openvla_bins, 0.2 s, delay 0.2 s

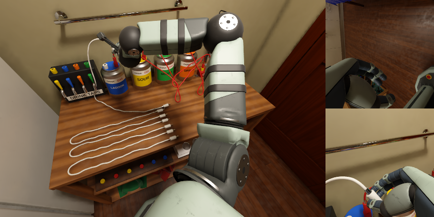R -200 -249 571, -75 -2 66, 43 -78 46, 10, tips 11 26 104, 20 49 105, 5 49 105, -8 36 47. L -345 508 18, 42 20 89, -23 -92 32, 27, tips 13 -20 104, 20 -59 105, 5 -59 106, -8 -34 55. Base. Head -51 50. Camera 583, 0 -64 -77

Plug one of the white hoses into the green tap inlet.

98 130 133 135 116 154 0 128 128 128 128 128 128 128 128 128 128 128 128 128 128 128 128 128 128 86 128 128 128 128 128 128 128 128 128 128 128 128 128 128 128 128 128
